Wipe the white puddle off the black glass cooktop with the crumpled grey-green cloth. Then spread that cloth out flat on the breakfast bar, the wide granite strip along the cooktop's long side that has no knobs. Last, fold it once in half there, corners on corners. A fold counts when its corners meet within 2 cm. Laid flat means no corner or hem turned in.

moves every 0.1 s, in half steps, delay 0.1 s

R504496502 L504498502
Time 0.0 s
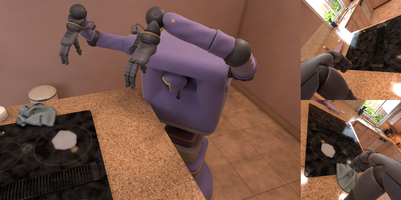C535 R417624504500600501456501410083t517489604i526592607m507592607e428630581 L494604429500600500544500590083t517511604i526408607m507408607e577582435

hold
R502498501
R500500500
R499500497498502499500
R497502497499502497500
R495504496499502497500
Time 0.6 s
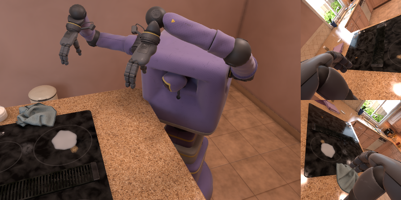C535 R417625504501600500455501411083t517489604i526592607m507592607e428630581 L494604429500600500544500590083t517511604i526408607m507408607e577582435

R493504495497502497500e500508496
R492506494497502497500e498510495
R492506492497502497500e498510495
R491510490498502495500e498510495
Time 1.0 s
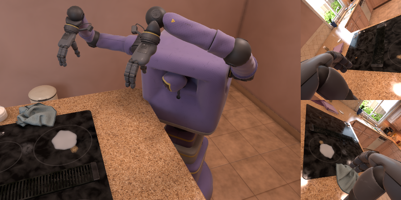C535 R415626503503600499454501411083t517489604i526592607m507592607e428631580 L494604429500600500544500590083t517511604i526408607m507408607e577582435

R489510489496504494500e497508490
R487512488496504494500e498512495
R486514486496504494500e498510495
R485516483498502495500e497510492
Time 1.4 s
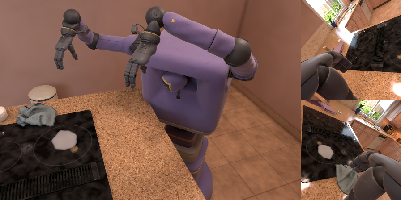C535 R412629500508600496452500412083t517489604i526592607m507592607e428633579 L494604429500600500544500590083t517511604i526408607m507408607e577582435

R486516481498502495500e495510485
R486518481496502494500e496512488
R487520479496504494500e496510488
R488522476496504494500e495510485
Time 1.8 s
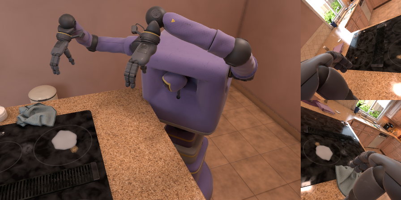C535 R408633496512599494450501413083t517489604i526592607m507592607e427636576 L494604429500600500544500590083t517511604i526408607m507408607e577582435

R487522473498502495500e494510482
R487522473498502495500e494508482
R489522469497502497500e494506482
R491522468497502497500e494508478
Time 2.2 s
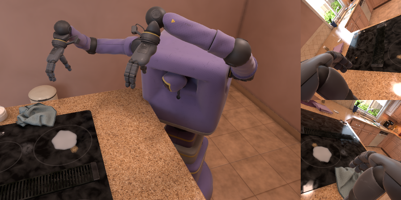C535 R405639490517598492449502414083t517489604i526592607m507592607e426638573 L494604428500600500544500590083t517511604i526408607m507408607e577582435

R491522468e493508475
R492524466499500497500e493506475
R493524465e493502475
R495520465e494502474
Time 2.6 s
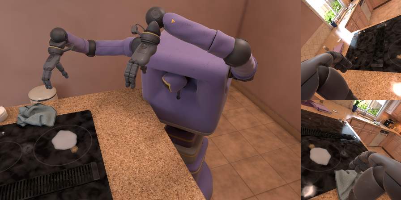C535 R402645483519598491448502415083t517489604i526592607m507592607e424640568 L494604429500600500544500590083t517511604i526408607m507408607e577583435

R497520466e494502474
R497518464502500501500e492498471
R495518465e493500469
R495516465501500503500e494500472
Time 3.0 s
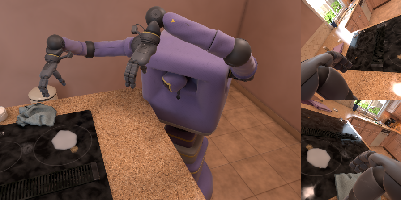C535 R401650475519598492448503415083t517489604i526592607m507592607e423639563 L494604429500600500544500590083t517511604i526408607m507408607e577582435

R496514468502498505500e494496472
R497512471502498505500e494494472
R497510471502500505500e495494474
R496510472501500507500e495492474
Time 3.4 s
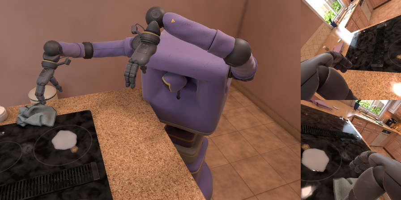C535 R399654467517598494449503414083t517489604i526592607m507592607e422638557 L494604429500600500544500590083t517511604i526408607m507408607e577582435

R495506476503500508500e495490474
R494506478503500508500e497490477
R493504480501500507500e497492477
R494502482501500507500e497490481
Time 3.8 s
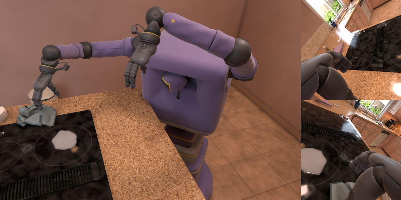C535 R397656462512599496449503414083t517489604i526592607m507592607e421636553 L494604429500600500544500590083t517511604i526408607m507408607e577582435

R493500484503500508500e498488484
R495500487503500508500e498486484
R494498489501500507500e498490484
R493498491501500507500e499492487
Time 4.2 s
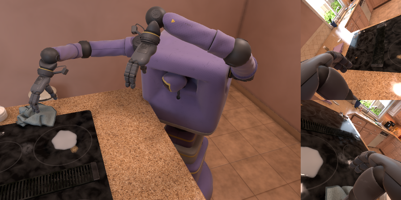C535 R395657458507600498449502414083t517489604i526592607m507592607e420633550 L494604429500600500544500590083t517511604i526408607m507408607e577582435

R494498493502500505500e499492487
R496496494502500505500e499492487
R498496495502500505500e499494487
R497496497500500504500e499496491
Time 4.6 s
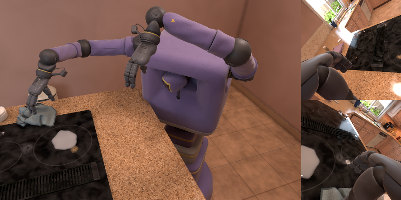C535 R393658456503600499449501414083t517489604i526592607m507592607e420631548 L494604429500600500544500590083t517511604i526408607m507408607e577582435

R498496499e500496496
R500496500501502503500
hold
R504498502500500500500
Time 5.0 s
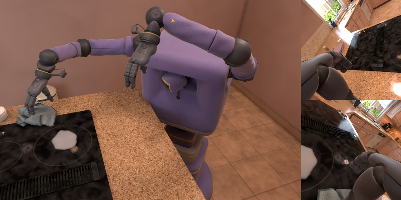C535 R392657456500600500448500414083t517489604i526592607m507592607e420630547 L494604429500600500544500590083t517511604i526408607m507408607e577582435

hold
hold
hold
hold
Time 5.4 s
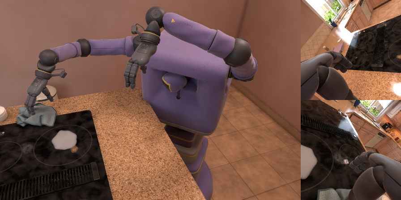C535 R392658456500600500448500414083t517489604i526592607m507592607e420630547 L494604429500600500544500590083t517511604i526408607m507408607e577582435

hold
R506494502
hold
hold
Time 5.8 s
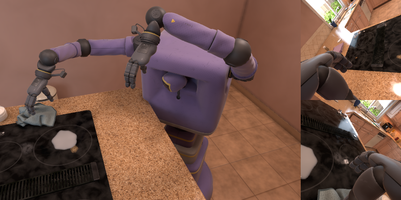C535 R392658456500600500448500414083t517489604i526592607m507592607e420630547 L494604429500600500544500590083t517511604i526408607m507408607e577582435

hold
Rt500509501i500491500m500491500 L527508492501506503500
R504500502t500511501i500488500m500488500 L554520483503512503500
R505502498t500512501i500488500m500488500 L578532474505518504500
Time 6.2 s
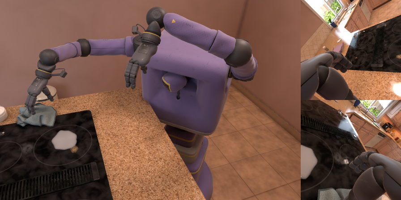C535 R392657456500600500448500414083t517491605i526590607m507590607e420630547 L495605428500600500546500589083t517511604i526408607m507408607e579583433

R504504500t500512500i500489500m500489500 L586536470507522505500
R504504502t500513500i500488500m500488500 L590538470507524505500e604544448
R503504503t500513500i500488500m500488500 L590538470507522505500
R501502503t500511500i500488500m500488500 L590538470507522505500
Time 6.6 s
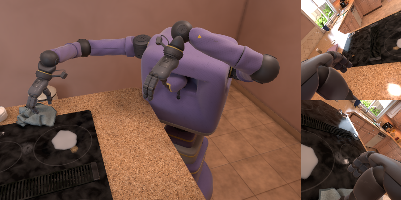C535 R392659455500600500448500414053t517506606i526575607m507575607e420630547 L512613422496600505559498581083t517511604i526408607m507408607e599591420

R502504501t500506500i500497500m500498500 L590540470507522505500
R503504499t500501500i500496500m500496500 L591540468507524505500
R504504500t500502500i500497500m500497500 L591538468507524505500
R504504502t500507499i500492498m500495499 L590538470505522504500e602548510
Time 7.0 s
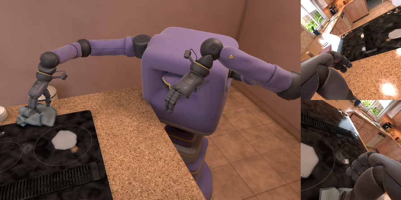C535 R392660456500600500448500414035t517516606i526566607m507566607e420631548 L531622415494599510572498570083t517511604i526408607m507408607e622603415

R503504503t500502500i500498500m500498500 L590538470505522504500e596548518
R501504503t500507499i500495499m500497499 L590538470507522505500e588552523
R502504501t500498500i500501500m500501500 L589538467507522505500e581548529
R502504501 L589538467507522505500e578536536
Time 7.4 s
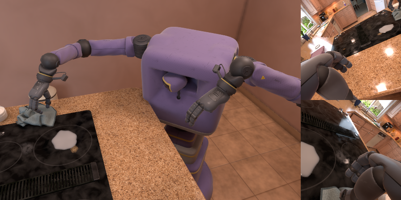C535 R392662456500600500448500414027t517519605i526562606m507562606e420631548 L550630408492598515583498556083t517511604i526408607m507408607e644615419

R502504501 L588538469505522504500e565536536
R502504501 L586538470505522504500e558528537
R502504501 L581536471505522504500e544524531
R502502501 L568528476505518504500e534514527
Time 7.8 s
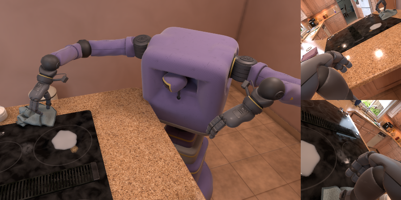C535 R392663455500600500448500414029t517518605i526562606m507562606e420632548 L569639401491597521591499542083t517511604i526408607m507408607e659622427

R501502503 L552522485503514503500e519508517
L529510492e510508508
Le500506500
hold
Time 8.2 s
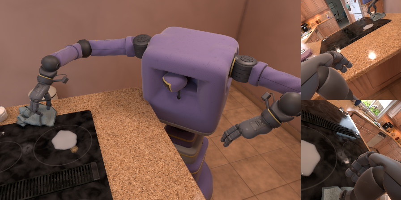C535 R392664455500600500448500414029t517518605i526562606m507562606e420632548 L580644397491597524595501533083t517511604i526408607m507408607e665625432

hold
hold
hold
L501496503
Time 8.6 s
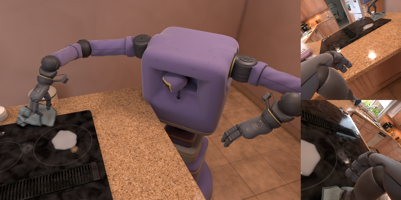C535 R392664455500600500448500414029t517518605i526562606m507562606e420632548 L580644397491597524594500533083t517511604i526408607m507408607e665625432

R499498502 L501494503
hold
R501498503
L501498503
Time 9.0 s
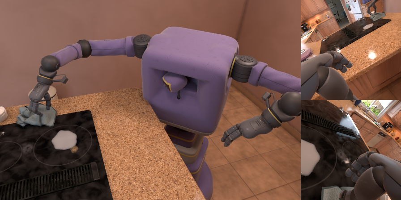C535 R392664455500600500448500414029t517518605i526562606m507562606e420632548 L580644397491597524595500533083t517511604i526408607m507408607e665624432

hold
R503508503
R507528505
R507542505
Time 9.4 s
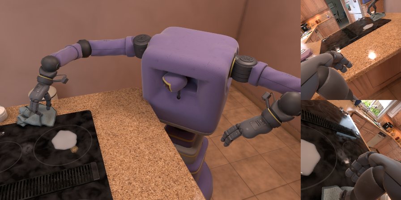C535 R392665456500600500448500414029t517518605i526562606m507562606e420632548 L580644397491597524595500533083t517511604i526408607m507408607e665624432

R505546504
R503540503
R504532502
R502520501
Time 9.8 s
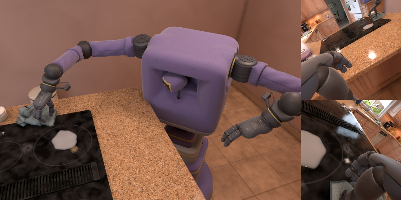C535 R393675456500600500448500414029t517518605i526562606m507562606e420634550 L580644397491597524594500533083t517511604i526408607m507408607e665624432

hold
R501498503
hold
hold
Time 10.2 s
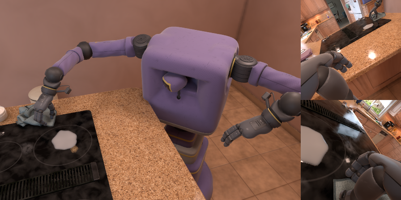C535 R393678456500600500448500414029t517518605i526562606m507562606e421635550 L580644397491597524594500533083t517511604i526408607m507408607e665624432

R501498503
R501502503
R502504501
R502504501
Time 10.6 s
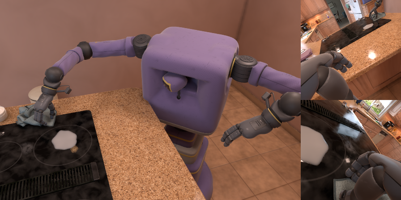C535 R393678456500600500448500414029t517518605i526562606m507562606e421635550 L580644397491597524594500533083t517511604i526408607m507408607e665624432

R502502501
R501500503
hold
hold
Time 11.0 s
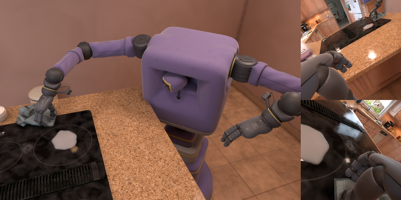C535 R393679456500600500448500414029t517518605i526562606m507562606e421636550 L580644397491597524594500533083t517511604i526408607m507408607e665624432

hold
R501498503
R501502503
R502504501
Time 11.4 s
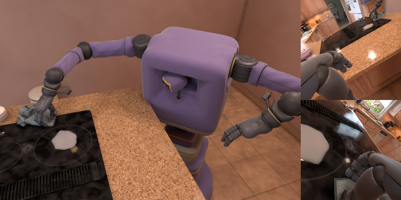C535 R393679456500600500448500414029t517518605i526562606m507562606e421636550 L580644397491597524594500533083t517511604i526408607m507408607e665624432

R502504501
R502502501
hold
hold
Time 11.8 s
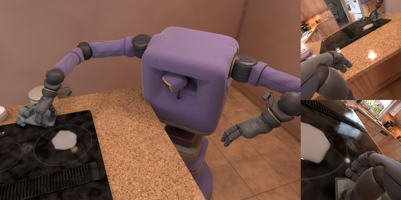C535 R393681456500600500448500414029t517518605i526562606m507562606e421636550 L580644397491597524594500533083t517511604i526408607m507408607e665624432

hold
R501498503
R501502503
R501504503
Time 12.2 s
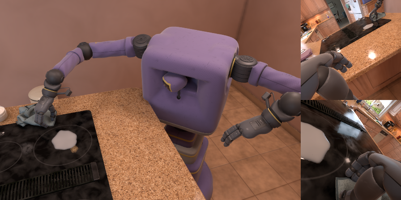C535 R393681456500600500448500414029t517518605i526562606m507562606e421636550 L580644397491597524595500533083t517511604i526408607m507408607e665624432

R501504503
R502506501
hold
hold
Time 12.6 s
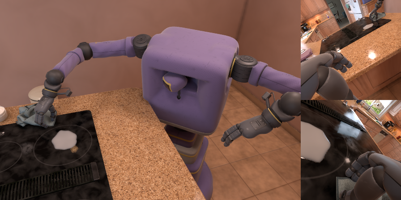C535 R393681456500600500448500414029t517518605i526562606m507562606e421636550 L580644397491597524594500533083t517511604i526408607m507408607e665624432

Rt501500501
hold
Rt501504500i500496500m500496500
R501506503t500505500
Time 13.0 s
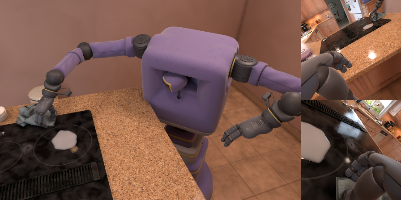C535 R393681456500600500448500414030t516517606i526562606m507562606e421636550 L580644397491597524594500533083t517511604i526408607m507408607e665625431

Ri500496500m500496500
Rt500505500i500496500m500496500
Ri500496500m500496500
Rt501499500i500496500m500496500
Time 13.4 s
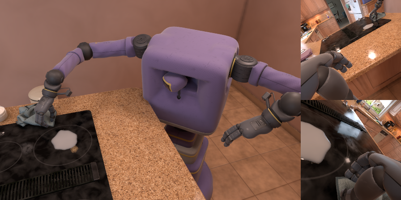C535 R393681456500600500448500414021t516521606i526558606m507558606e421636550 L580644397491597524594500533083t517511604i526408607m507408607e665625431

R501504503i500496500m500496500
Ri500496500m500496500
R501504503i500496500m500496500
R501506503i500496500m500496500
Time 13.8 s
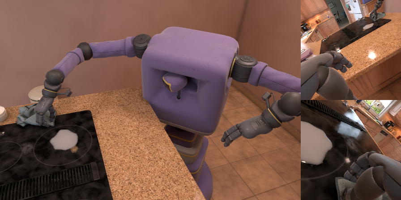C535 R393681456500600500448500414016t516522605i526553606m507553606e421636550 L580644397491597524594500533083t517511604i526408607m507408607e665625431

Ri500496500m500496500
Ri500496500m500496500
Ri500496500m500496500
Ri500496500m500496500
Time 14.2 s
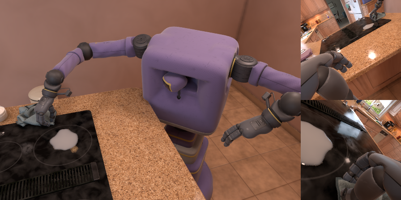C535 R393681456500600500448500414011t516522605i526548606m507548606e421636550 L580644397491597524595500533083t517511604i526408607m507408607e665624432

Ri500496500m500496500
Ri500496500m500496500
Ri500496500m500496500
Rt501506500i500498499m500499500
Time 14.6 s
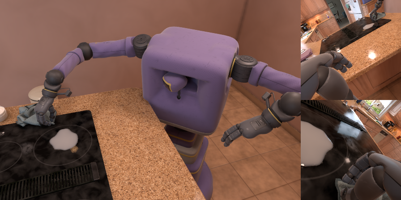C535 R393681456500600500448500414006t516522605i526544606m507544606e421636550 L580644397491597524594500533083t517511604i526408607m507408607e665624432

Rt501514497i500493496m500497498
Rt502523494i500489493m500494497
Rt502521493i500487493m500494497
Rm500494497
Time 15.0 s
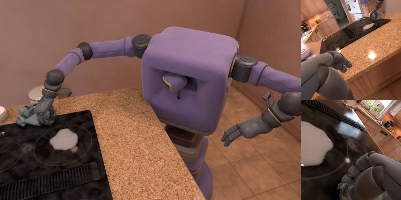C535 R393681456500600500448500414000t517528604i526541605m507541605e421636550 L580644397491597524594500533083t517511604i526408607m507408607e665625431

Rt502519493m500493497
Ri500486492
Rt502520493m500492497
Rm500492496
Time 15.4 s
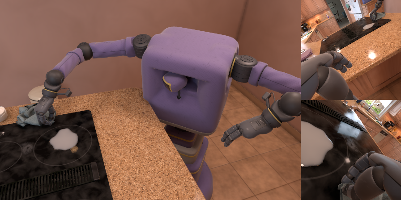C535 R393681456500600500448500414000t517529605i526541606m507541606e421636550 L580644397491597524594500533083t517511604i526408607m507408607e665625431

Rt503520492i500485491
Rt503521492m500491496
hold
Ri500485491
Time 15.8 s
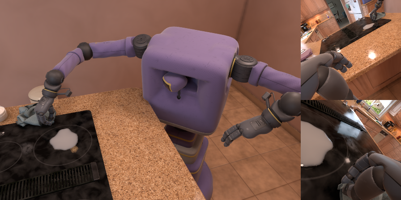C535 R393681456500600500448500414000t517529605i526541606m507541606e421636550 L580644397491597524595500533083t517511604i526408607m507408607e665624431

R504492502
R510468496
R519438484
R533422472499500502500
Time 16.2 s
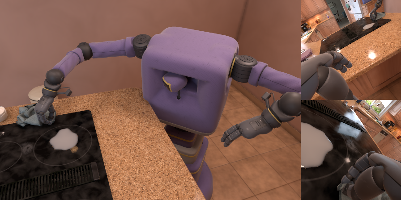C535 R394679455500600500448500414000t517529605i526540606m507540606e421636549 L580644397491597524595500533083t517511604i526408607m507408607e665625431

R545422460497500503500
R555432451494500504500
R561442445491500505500
R565448442491500505500
